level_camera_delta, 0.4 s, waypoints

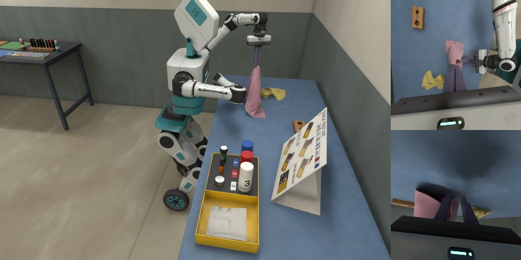R 324 853 1550, 73 68 7, -9 0 100, 33. L 358 586 1532, 1 100 -7, -99 0 -13, 2. Base. Camera 888, -1 57 82, 100 1 0

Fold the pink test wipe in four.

R504504498 L500500500500500500501 B500500500
